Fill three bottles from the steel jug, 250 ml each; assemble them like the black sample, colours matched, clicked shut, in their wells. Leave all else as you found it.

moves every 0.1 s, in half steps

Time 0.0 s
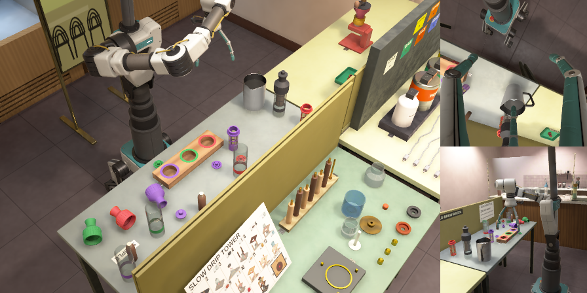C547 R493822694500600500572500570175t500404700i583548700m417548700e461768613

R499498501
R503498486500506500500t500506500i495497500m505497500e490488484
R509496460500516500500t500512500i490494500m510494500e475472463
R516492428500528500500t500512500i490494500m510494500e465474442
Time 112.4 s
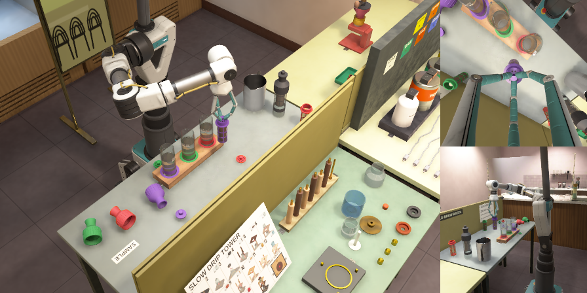C547 R501824594501600500560499580008t500490699i509505699m491506699e423770559

R420416442499510501500e410452491
R415420443499510501500e402456493
R408424445500510500500e397456498
R404432446500508500500e393468500
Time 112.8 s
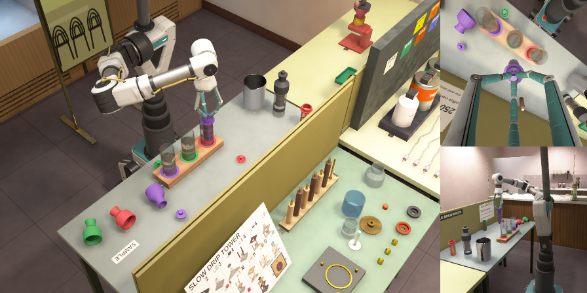C547 R486811584501600500564499577008t500490699i509505699m491506699e406763558

R398438446500508500500e390476503
R394444450499508501500e388480507
R387454454e387494508
R384466457e387510508
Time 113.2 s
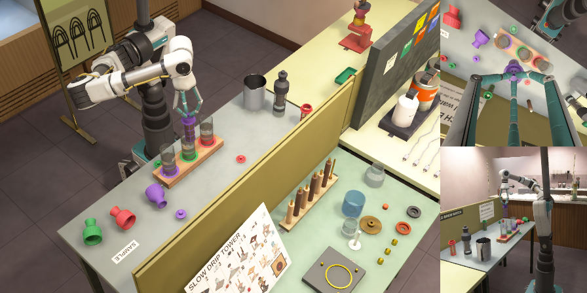C547 R468802575502600499568499574008t500490699i509505699m491506699e387758559

R384486463
R390502469
R414518481
R442526490
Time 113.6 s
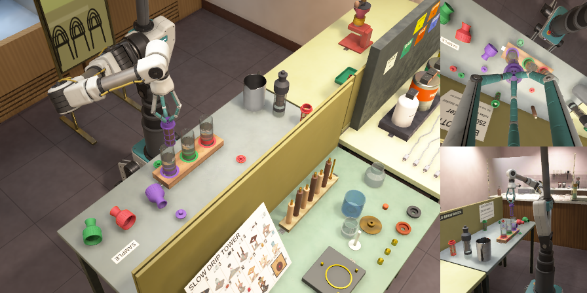C547 R450803569502600499568499574008t500490699i509505699m491506699e369764560

R472522497
R490512501
R497504503
hold
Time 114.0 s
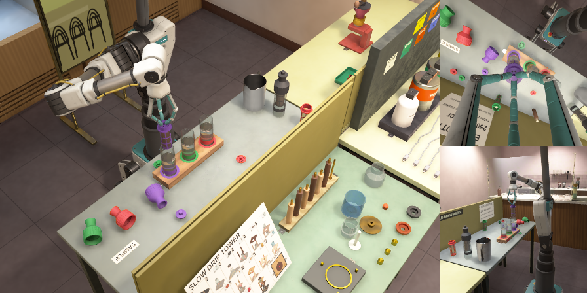C547 R447806569501600499568500574008t500490699i509505699m491506699e366767560

hold
hold
hold
R499514504
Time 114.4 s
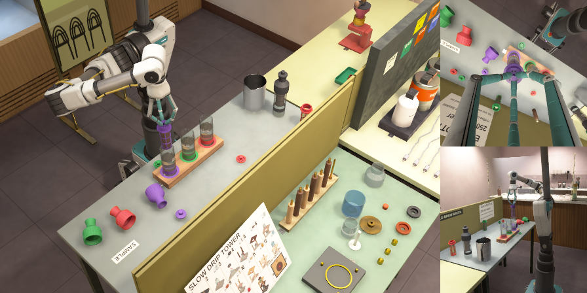C547 R447806569501600499568500574008t500490699i509505699m491506699e366767560

R499532504
R499550504
R500558503
R500564503
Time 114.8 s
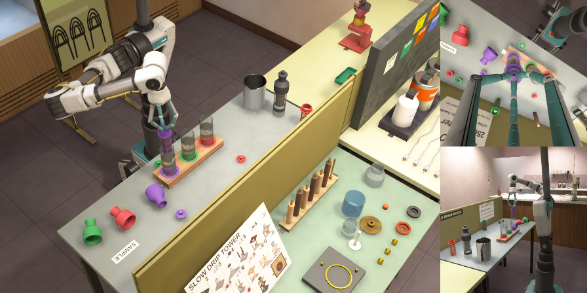C547 R447815569501600499567500574008t500490699i509505699m491506699e364770560

R500568503
R500570503
R499568504e480524503
R499562504
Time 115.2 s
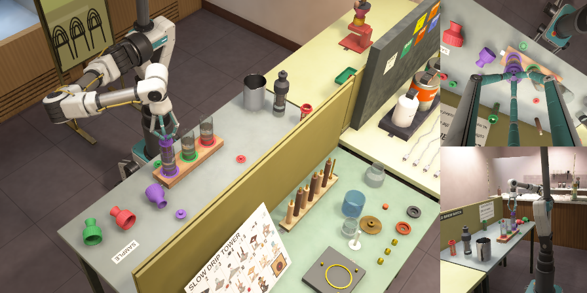C547 R447827569500600499568500574008t500490699i509505699m491506699e362775559

R501552504
R501538504
R500526503t500511496i487493495m513490495
R500514503t500504499i495498499m505497499
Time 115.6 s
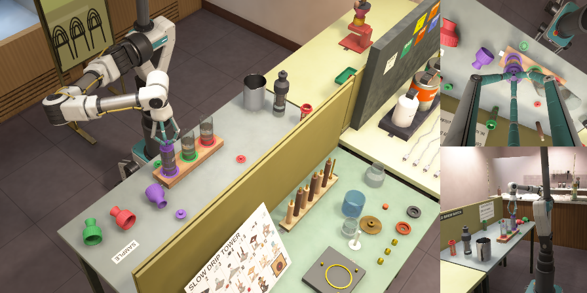C547 R447834569501600499568500574009t500490699i509506699m490506699e360777560

Rt500499500i501500500m499500500
Ri501500500m499501500
Rt500498499i502500499m499501499
R500498503t500498500i502501500m498501500
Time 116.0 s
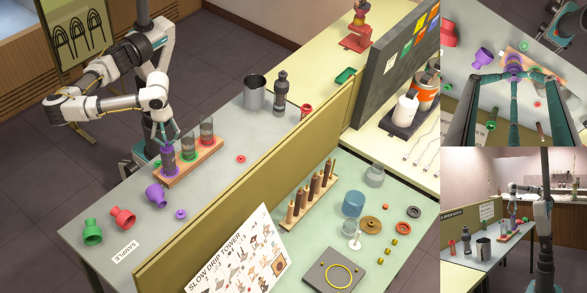C547 R447835569501600499568500574013t500488699i511507699m489508699e360777560

Rt500494500i505503500m495502500
Rt500494500
Rt500495500i504502500
hold
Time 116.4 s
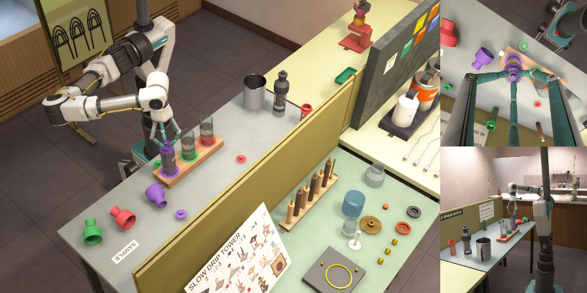C547 R447835569501600499568500574025t500481699i516509699m484509700e360777560

Rm499500500
R499488501499502501500
R497462497499508501500
R496442479500516500500t500495500i504503500m496503500
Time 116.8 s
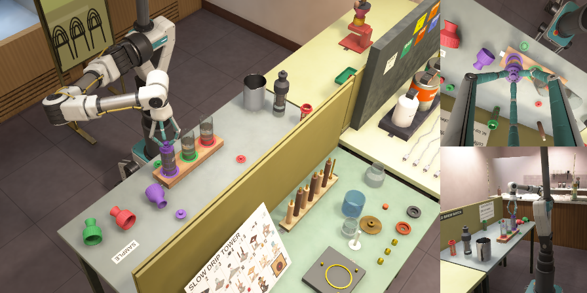C547 R447832568500600499569501572026t500481699i517510699m483510700e361777559

R492440441500528500500t500489500i509505500m491505500
R487464408500538500500t500486500i512507500m488507500
R486502387500546500500
R489538384500548500500e486516503
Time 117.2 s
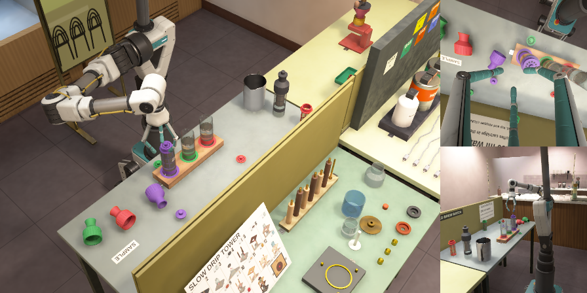C547 R445827553500600500584500555054t500466699i529517699m471517700e360776560

R492566390500548500500
R496584397499548501500
R496596408499548501500
R496604417497548500500
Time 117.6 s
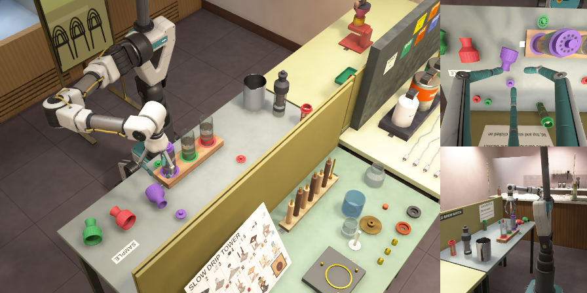C547 R444842535499600501596500529055t500466699i529517699m471517700e360780559

R496612428499548499500
R499610442499544499500
R500594460499532499500e508520494
R500570477497520500500
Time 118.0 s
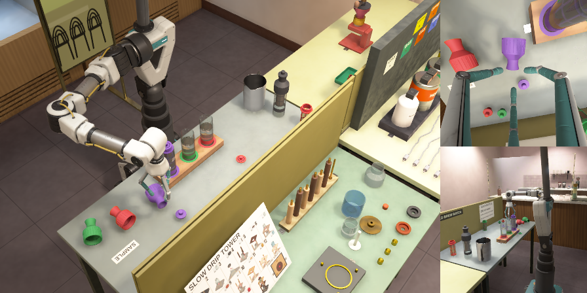C547 R444860525500600501600500505055t500466699i529517699m471517700e361785558

R499540493
R500518500
R500504503
hold
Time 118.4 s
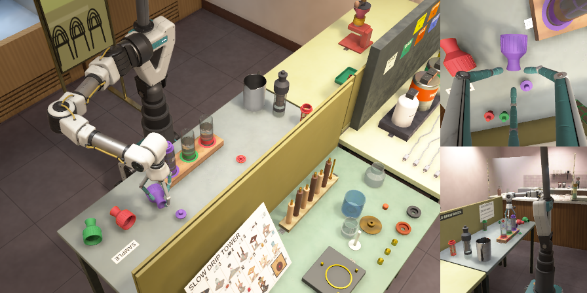C547 R444864524500600500600500503055t500466699i529517699m471517700e362785558

hold
hold
hold
hold
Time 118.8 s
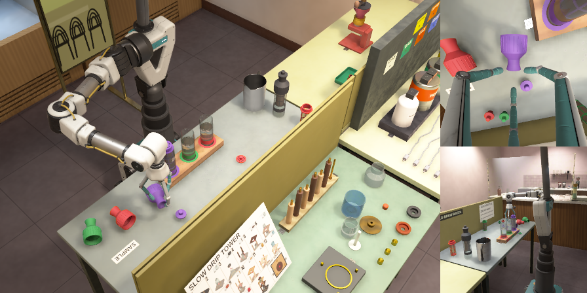C547 R444864524500600500600500503055t500466699i529517699m471517700e362785558

R500496503
hold
hold
R500522503
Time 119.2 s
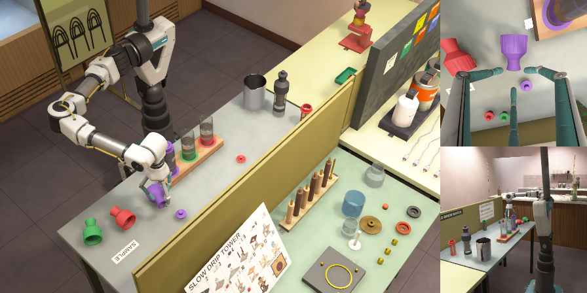C547 R444864524500600500600500503055t500466699i529517699m471517700e362785558

R500546503
R499564501500502500500
R499562501t500502500i498499500m503498500
R499544501t500508500i493496500m508496500
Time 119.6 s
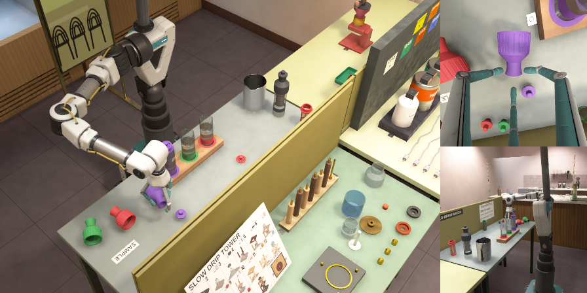C547 R444875524500600500600500502053t500467699i529517699m472516700e362788558

Rt500511500i490494500m511494500
R500506503t500511500i490494500m509495500
R500502503t500499500i501500500
Rt500501499i498497498m501499499
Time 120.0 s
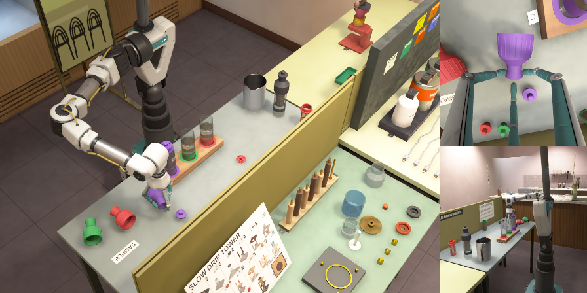C547 R444877524500600500600500502038t500473700i524515700m482510700e362789557

R500500503i498496498
Rt500504499i496496499m500500499
Rt500503500i497497500
hold
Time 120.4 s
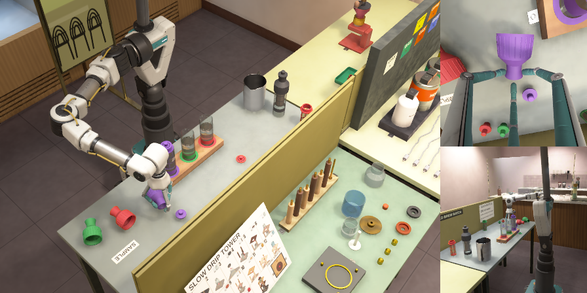C547 R444877524500600500600500502037t500473699i523515700m482510699e362789557

hold
hold
R497482506
R496464510
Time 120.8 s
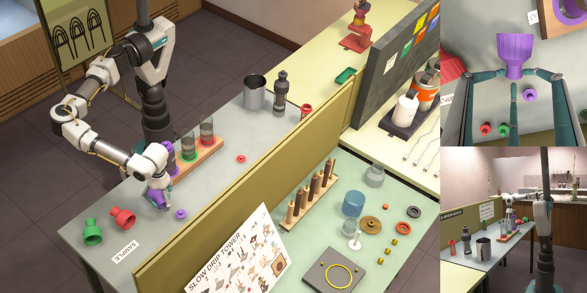C547 R444876524500600500600500502037t500473700i523515700m483510699e362789557

R493448516
R491442520
R489440523
R487440524
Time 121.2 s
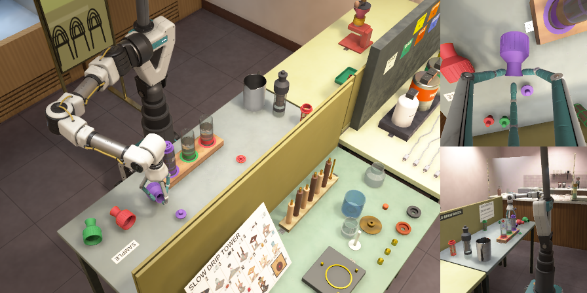C547 R442867527500600500600500502037t500473700i523515700m483510699e359787559

R487446524e480488508
R490454521e489488506
R494474514
R497492508
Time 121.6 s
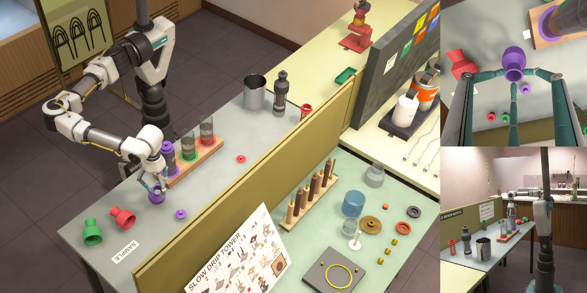C547 R441860529500600500600500502037t500474700i523515700m482510699e357785560

R499506504
R500512503i498497499
R500516503t500501500i499499500
R500518503t500499500i501500500
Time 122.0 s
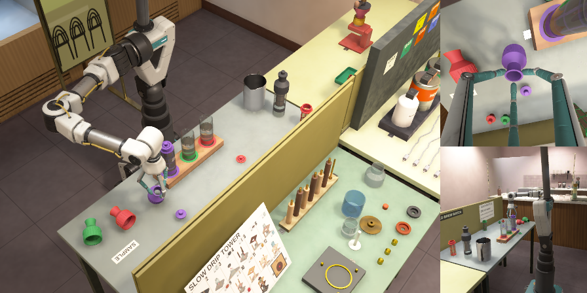C547 R441863529500600500600500502037t500473700i523515700m482510699e357786560

R500518503t500498500i501501500m499501500
R500518503t500498500i502501500m498501500
R500516503t500497500i503501500m494504500
R499514504t500499500i501500500m494503501
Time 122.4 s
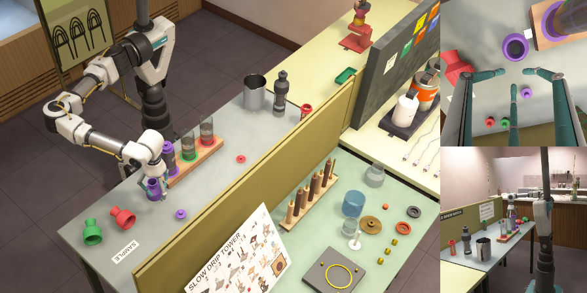C547 R441866529500600500600500502044t500470700i526516700m479513699e357787560

R497510508m495503501
R494508511
R490504518i500499500
R487500524
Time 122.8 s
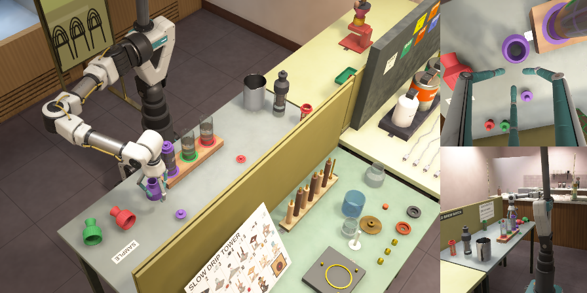C547 R439868531500600500600500502046t500471700i526515700m475514700e356787560

R490498521m499500500
R493496516
hold
hold
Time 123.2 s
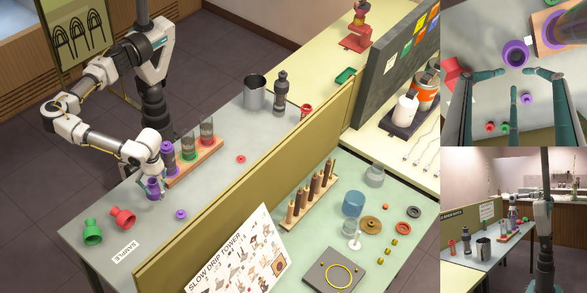C547 R438868533500600500600500502046t500471700i526515700m475514700e354788561

hold
R493498516
R486500531
R477500548
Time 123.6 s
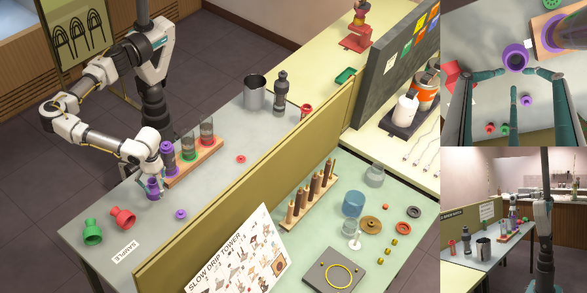C547 R437868536500600500600500502046t500471700i526515700m475514700e352788562

R474500557t500503500i497498500m503499500
R476502552t500509500i492495500m508496500
R480502542t500502499i497498499m502499499
R487500527t500506498i492495497m507496498
